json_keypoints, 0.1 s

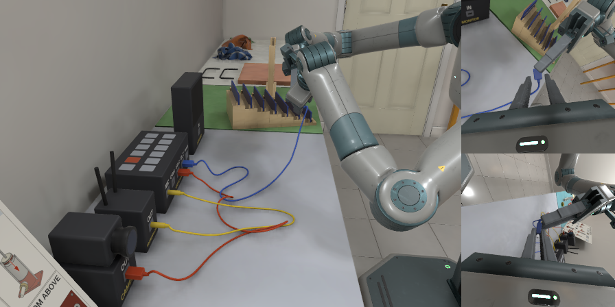R 565 -29 181, 0 84 -53, 38 49 78, 11. L 549 10 184, 3 -77 -64, -58 -54 62, 36. Base. Camera 617 1048 533, 12 -89 -44, -99 -13 0
{"right": {"points": [564.9, -130.0, 245.0, 559.4, -36.2, 168.8, 571.0, -21.0, 192.9]}, "left": {"points": [545.2, 102.5, 261.1, 532.9, -4.7, 201.6, 564.9, 25.2, 167.3]}, "base": [0.0, 0.0, 0.000]}

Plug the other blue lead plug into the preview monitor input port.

{"right": {"points": [564.9, -130.0, 245.0, 561.4, -33.5, 173.1, 569.0, -23.6, 188.8]}, "left": {"points": [545.2, 94.0, 253.1, 533.0, -13.2, 193.7, 565.1, 16.6, 159.3]}, "base": [-0.2, 0.0, 0.000]}
